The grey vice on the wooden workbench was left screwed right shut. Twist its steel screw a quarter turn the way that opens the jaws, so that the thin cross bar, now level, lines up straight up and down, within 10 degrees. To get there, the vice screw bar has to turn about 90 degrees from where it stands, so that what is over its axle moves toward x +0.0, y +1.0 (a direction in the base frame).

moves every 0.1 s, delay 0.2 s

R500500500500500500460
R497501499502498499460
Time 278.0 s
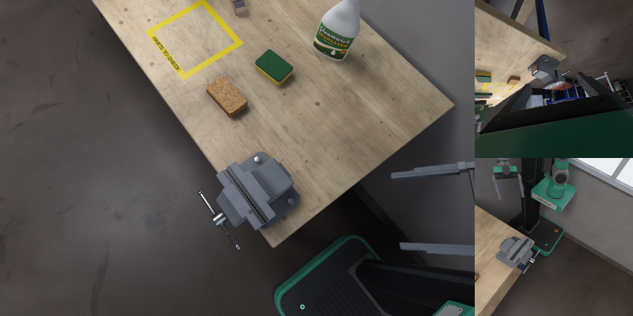C573 R571625262424565504497502400110e616546188

R493503497504495497460
R488506495507491494500
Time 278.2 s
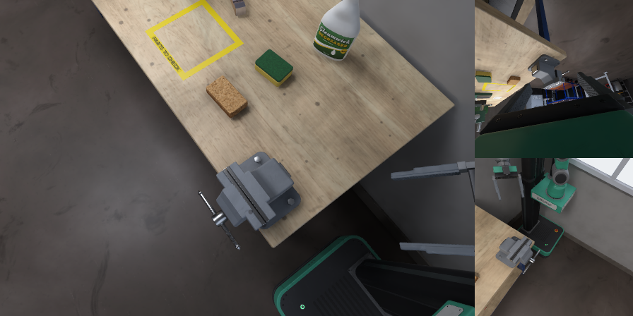C573 R571625262424565504497502400110e616546188

R484508493510488493460
R482508492512487492461
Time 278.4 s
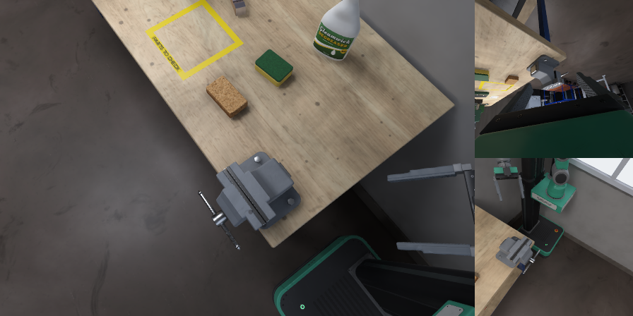C573 R569626262426567502502506400101e615546187

R482507491513487492500
R482507491513487492500
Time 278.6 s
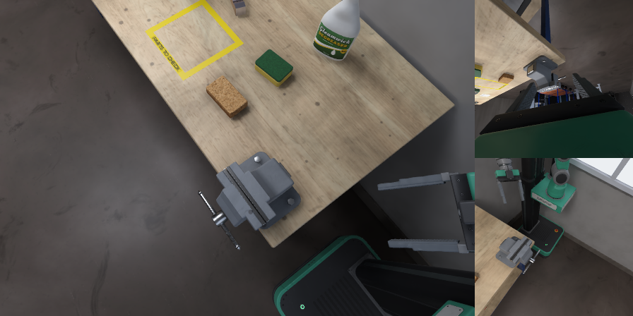C573 R566628260429570501512513402083e614545186

R482507492514487492500
R482507493514487492500
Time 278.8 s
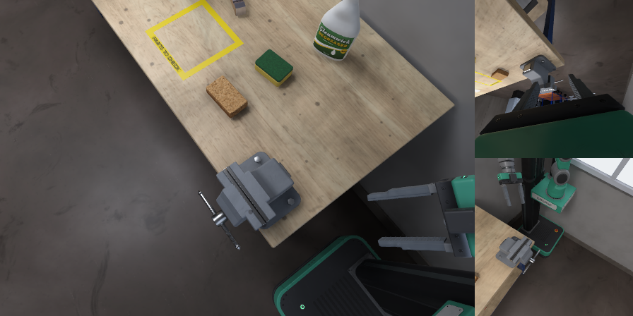C573 R562629258433574501522521405065e612545182

R482506493515488492500
R482506492515488492500
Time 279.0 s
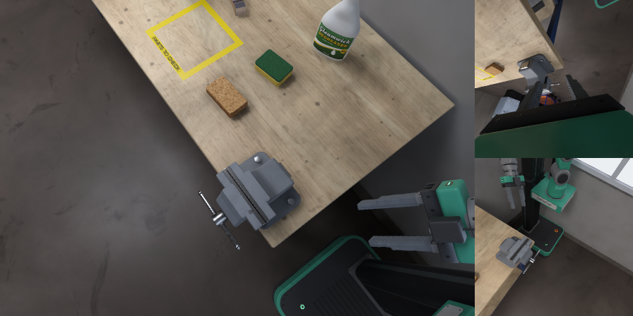C573 R558631257437578503532529410058e610544179

R482506492515488493500
R482506493514489493500
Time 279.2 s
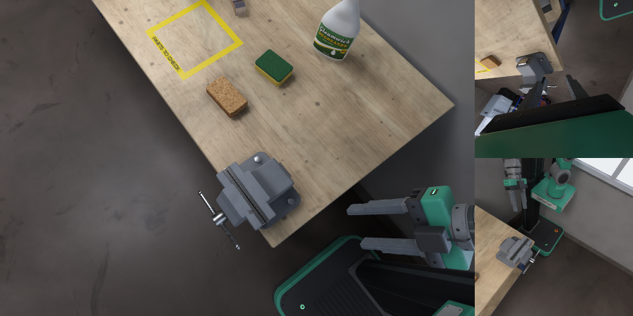C573 R554632255441581506542536417058e609544174

R483506493514489493500
R483505493515489492500
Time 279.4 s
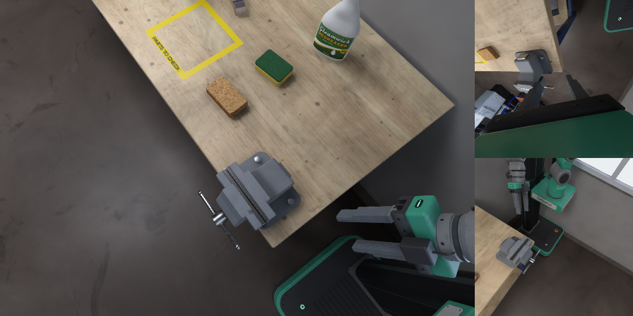C573 R551634254444583509551542425058e609544169

R483505493515489492500
R482505493515489492500
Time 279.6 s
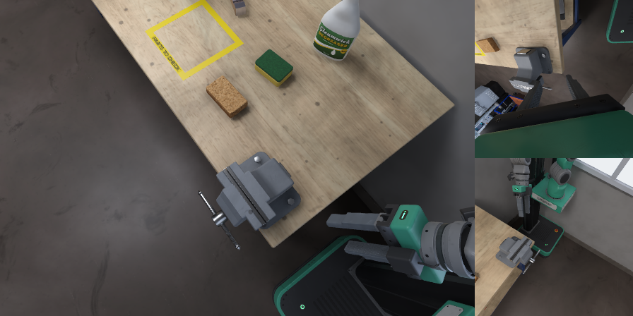C573 R547635252448584513559547434058e610544166

R482505493515488492500
R482504493514489492500
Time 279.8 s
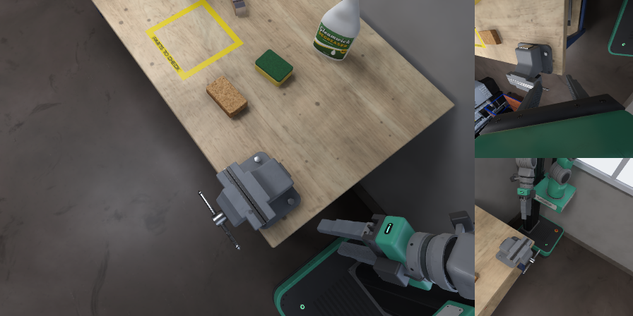C573 R543636251452586518567549444058e611544162

R482505493514489491500
R482505494514489491500
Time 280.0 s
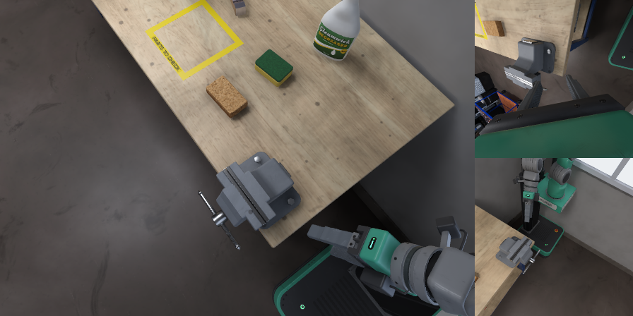C573 R540637249455586523574551456058e613544160

R483505494514488491500
R483505493514488490500
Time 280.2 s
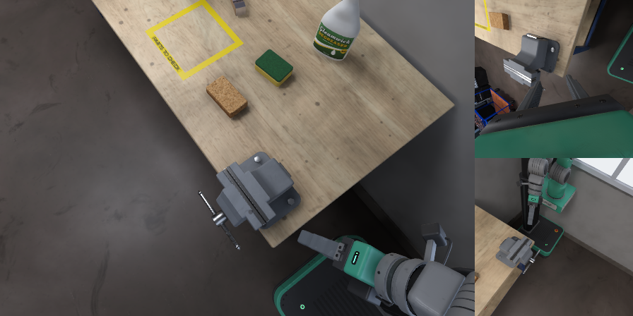C573 R536638248459586529580549467058e615545160

R482505493513489490500
R482505493513489490500
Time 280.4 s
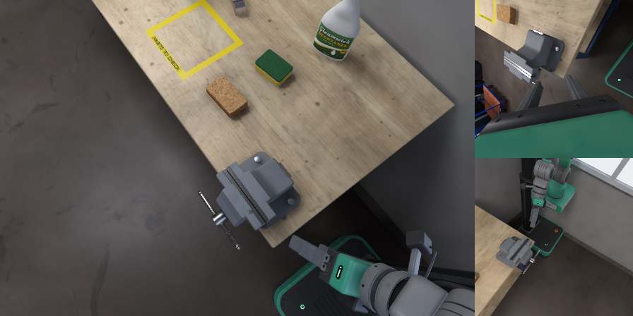C573 R532639247461586534586547479058e617545161

R482506494513488489500
R482506494512488489500
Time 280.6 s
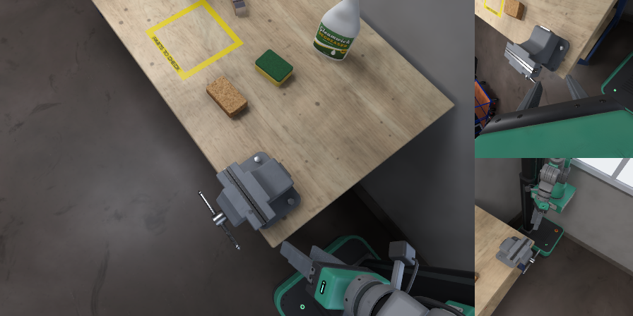C573 R529641245465585539590542491058e617544163

R481506494511488489500
R481506494511488488500
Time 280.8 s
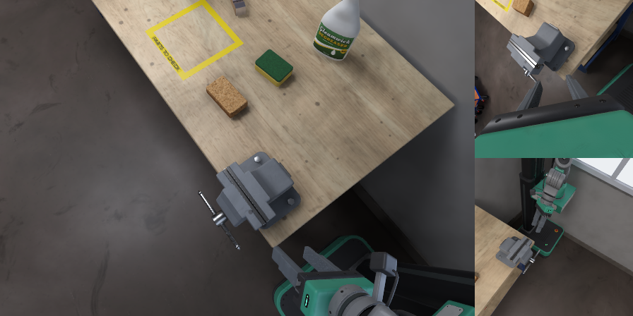C573 R525642244468584543594534502058e616544165

R482507494511489487500
R482508494510489487500
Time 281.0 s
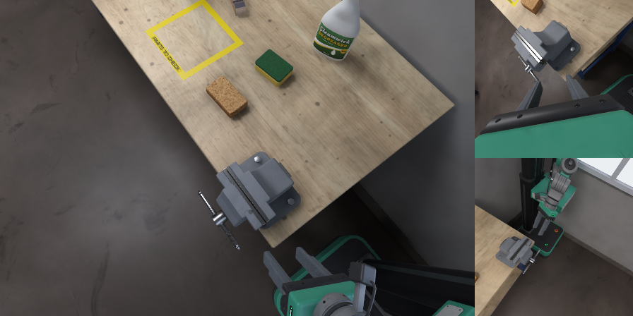C573 R521643243471583547596526513058e612544168

R481508494510488487500
R481508495509488487500
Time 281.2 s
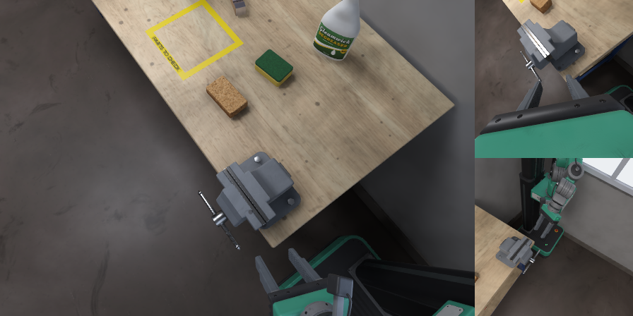C573 R517645241475582552596515522058e608544170

R481509495509488486500
R482511497508488486500
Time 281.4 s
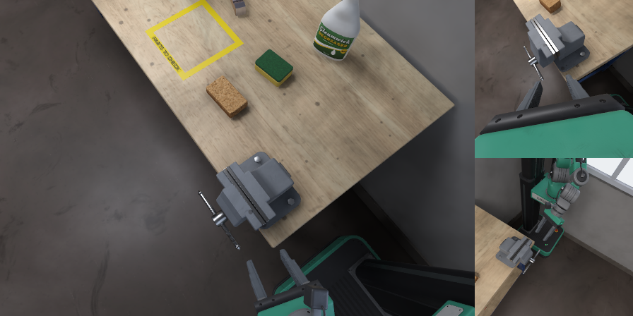C573 R513646240478581555595505532058e602544172

R483512498507488486500
R485513501507488487500
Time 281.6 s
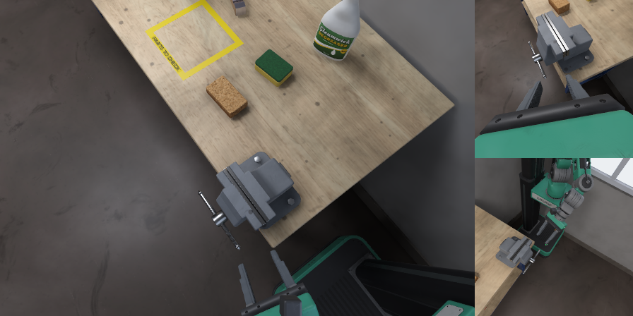C573 R509648239481579558591493540058e595545173

R487513503506489487500
R492512504505491489500
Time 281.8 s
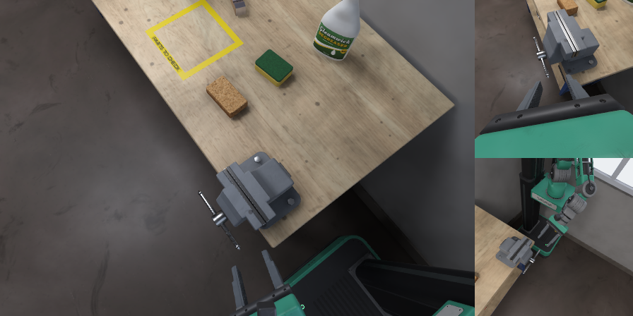C573 R506651239484578560586482547058e589547173

R495510505503493492500
R499506504502495495500
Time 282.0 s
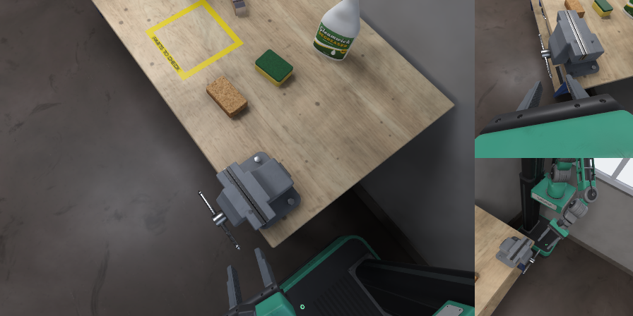C573 R503653240486577562580472552058e583549174

R500503502
R500501500
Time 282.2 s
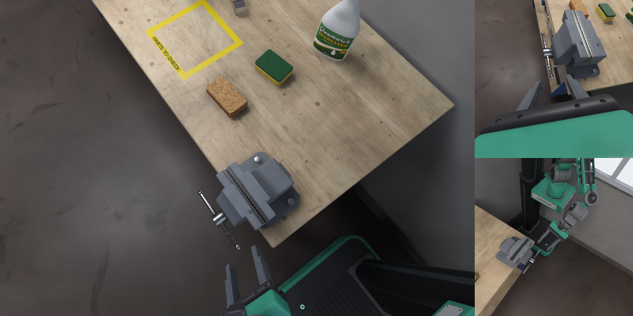C573 R503655241488576563576467555058e580550174

hold
hold
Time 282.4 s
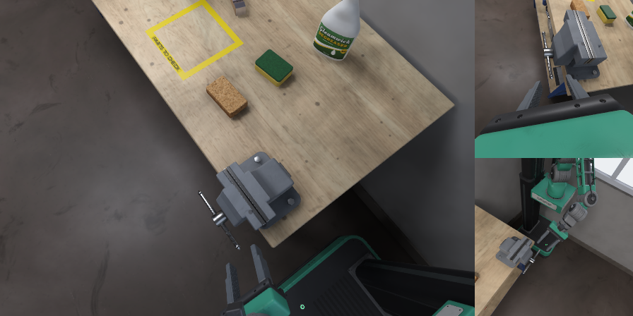C573 R503656241488576563575466556058e579550174

R496504505
R493508509500500500472
R492512513
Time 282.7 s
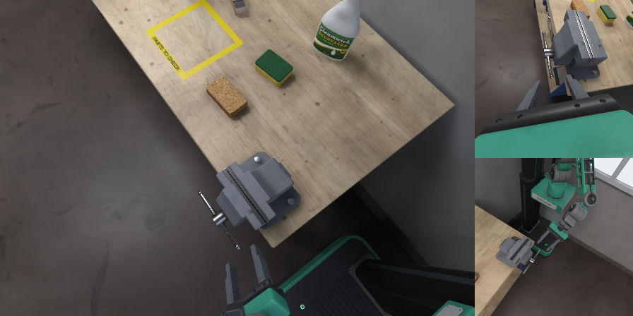C573 R503656241488576564575466556058e579550174

R493513513
R496514512
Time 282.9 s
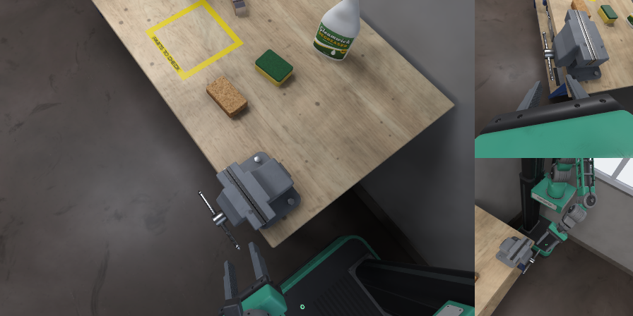C573 R501657243488576563575466556058e577552175

R497514510500500501460
R499511508500500501460
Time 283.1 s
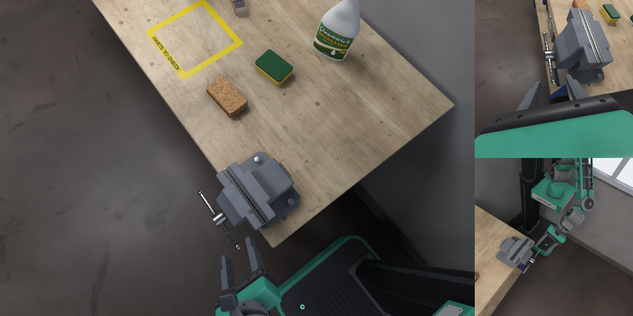C573 R500660246488576563575465556053e574553177

R500508505501500500464
R500504502
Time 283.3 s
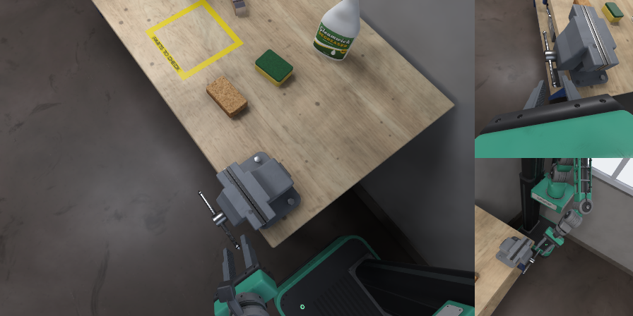C573 R499663248488576563576466556035e572554178

hold
hold
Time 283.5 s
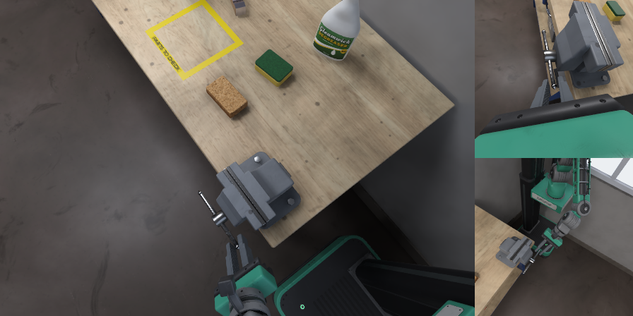C573 R499665249488576564576466556017e570555179

R499503500500501501500
R499508501501503502500
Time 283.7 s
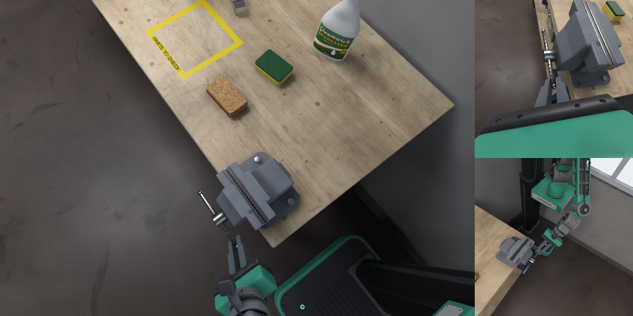C573 R499665249488576564576465555012e570555179

R498514502503506503500
R497518504503508504500
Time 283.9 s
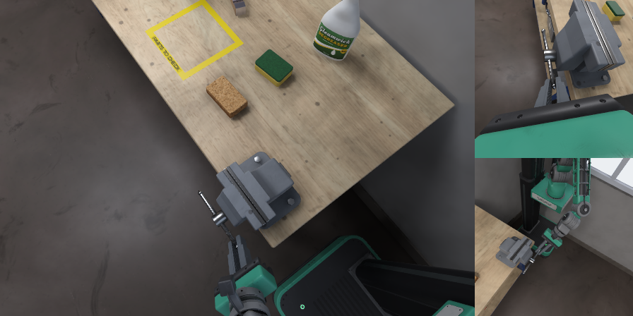C573 R499666249488576564576466555012e570556179

R495521506503509506500
R493522509502510508500
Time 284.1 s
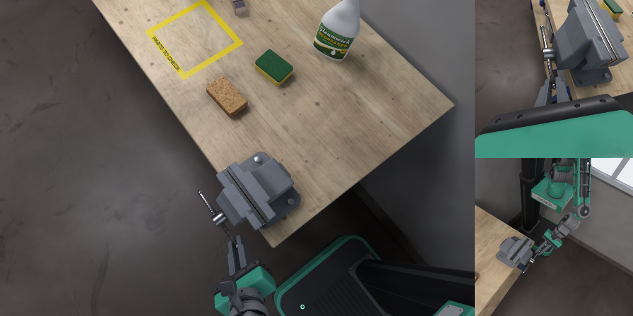C573 R499668249489574566579466551012e567557179

R490523512502510509500
R488521515501509511500
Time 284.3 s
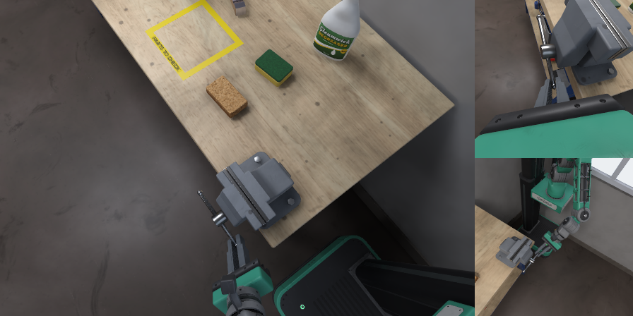C573 R499672250490572568583468545012e563560179

R487517516501507512500
R485514517500505512500
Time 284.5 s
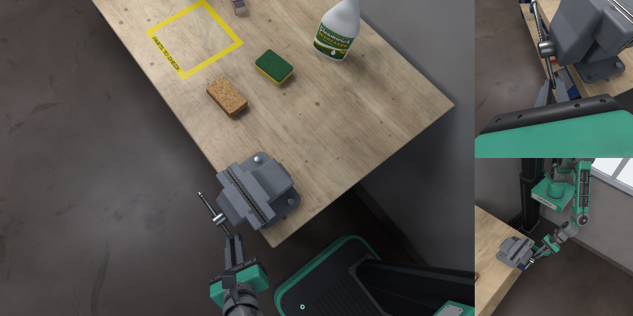C573 R497677253491571570588473539012e559564180

R485510517499504512500
R485507517499503511500
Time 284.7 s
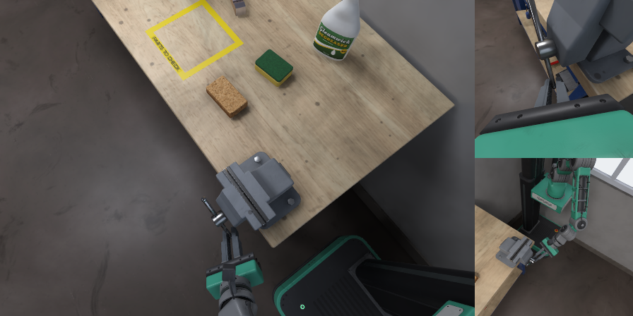C573 R494681256489569572592480533012e556568182

R487504514499501510500
R490502510499501507500
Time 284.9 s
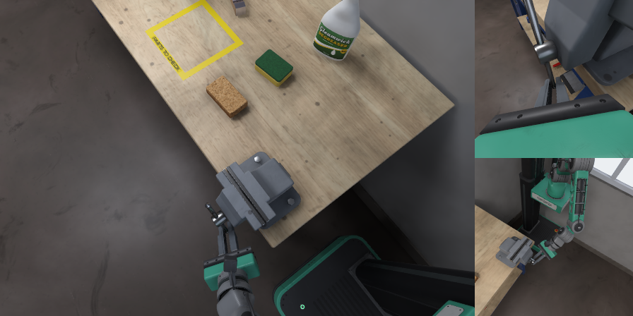C573 R492683260486568572595488530012e554570184

R494501505499500504500
R497501502
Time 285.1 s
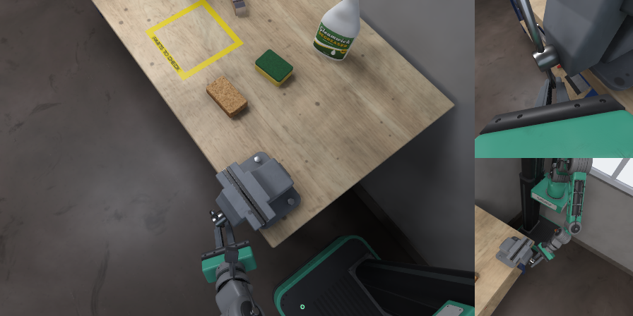C573 R489684263482567572596496528012e554571186

hold
R499501499500500500500
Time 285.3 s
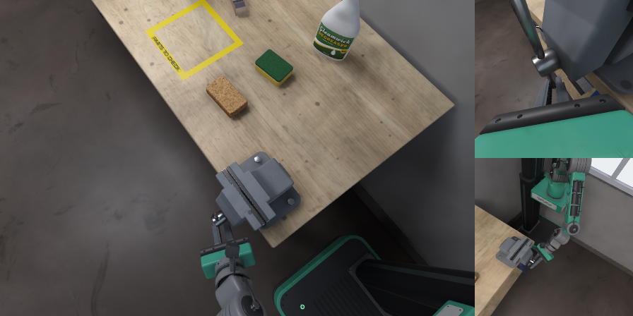C573 R488684265480567571596499528012e554571187

hold
hold
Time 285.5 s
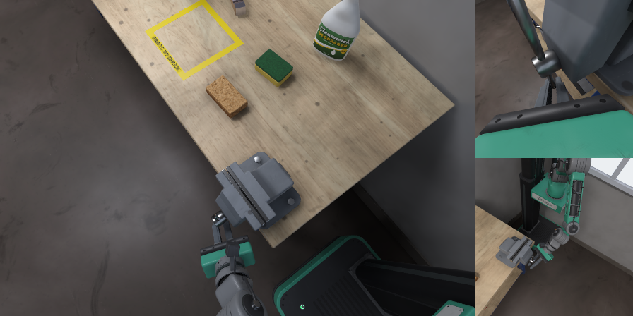C573 R488684265479567571596500528012e554571187

R500500500
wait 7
R500500500500500500518
hold
hold
hold
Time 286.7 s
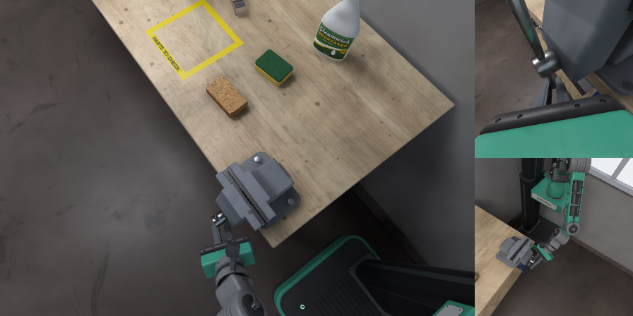C573 R488684265479567571596500528012e554571187

hold
hold
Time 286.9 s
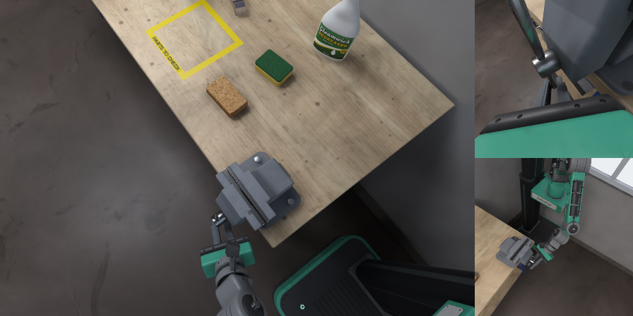C573 R487684265479567571596500528020e554571187

R501499498
R502496491
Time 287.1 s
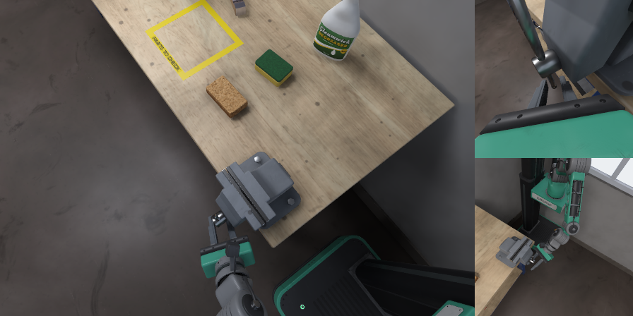C573 R487684265479567571596500528030e554571187

R503491482500500500512
R503485469
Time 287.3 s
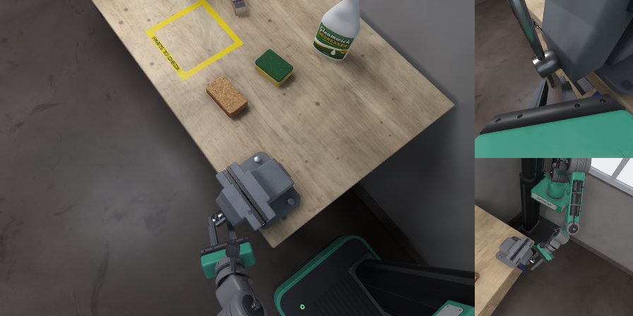C573 R488683264479567571596500528030e554571187

R502480459500500499526
R498478453
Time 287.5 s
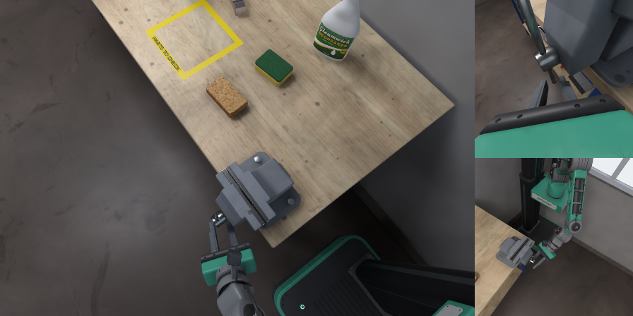C573 R488681260479567571596500528030e555569185

R495479453
R494484463
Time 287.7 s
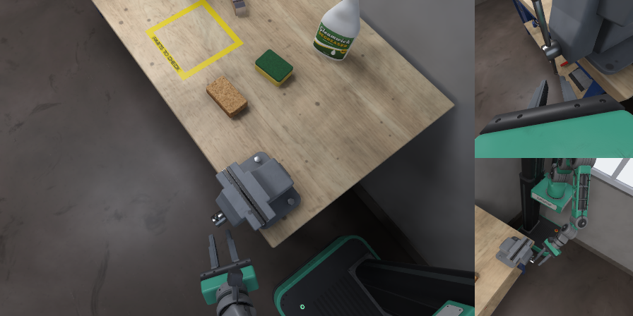C573 R489677250479567571596499528033e558566180

R495490476
R497496489
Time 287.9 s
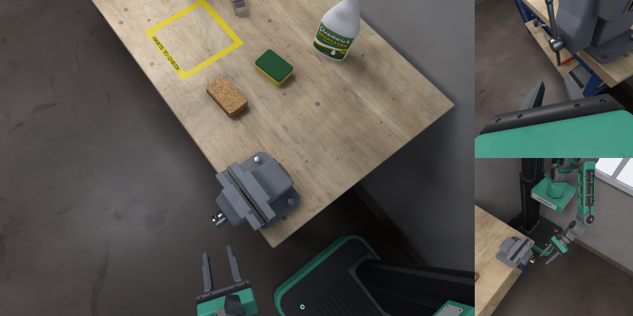C573 R488673241479567571596499529051e560563175

R499499496
hold
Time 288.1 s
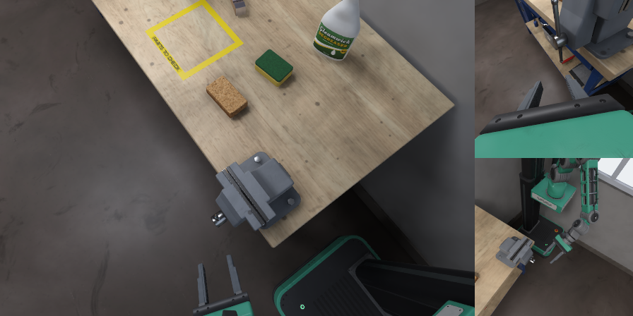C573 R487671237480567571596499528056e560562172

hold
hold
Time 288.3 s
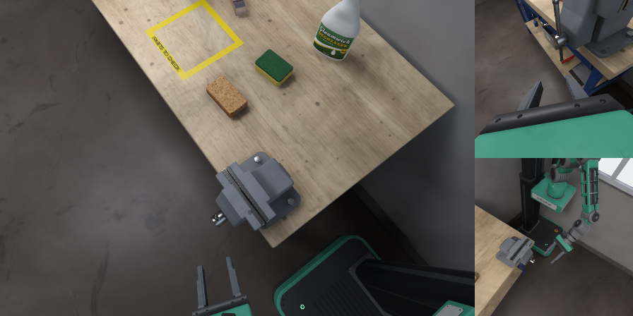C573 R487671236480567571596499528056e560562172

hold
hold
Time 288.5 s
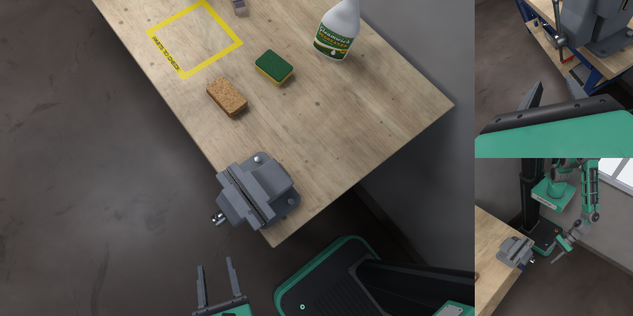C573 R487671236480567571596499528056e560562172

hold
hold
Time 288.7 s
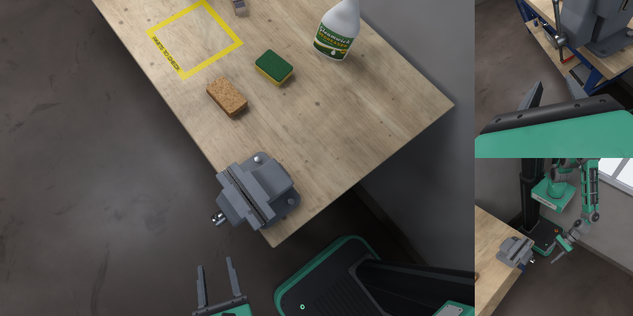C573 R487671236480567571596499528056e560562172

hold
hold
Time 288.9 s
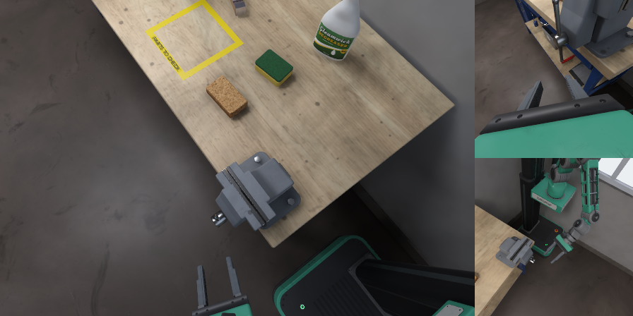C573 R487671236480567571596499528056e560562172

done
